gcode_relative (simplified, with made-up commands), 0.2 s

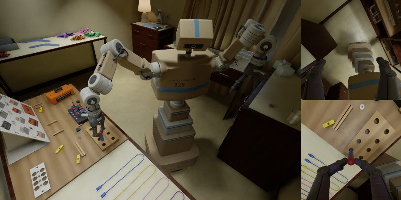R 344 -596 936, 1 -1 -100, -93 37 -1, 12, tips 0 -14 145, 0 14 146. L 371 173 1114, 0 0 -100, 0 -100 0, 126, tips 0 75 146, 0 -74 147. Base. Camera 867 -479 1556, -74 21 -64, 25 97 2

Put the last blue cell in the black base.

T1 G91 G1 X0.3 Y0.0 Z1.5 A0.0 B0.0 C0.0 S0.0
T2 G91 G1 X0.2 Y-0.3 Z-0.1
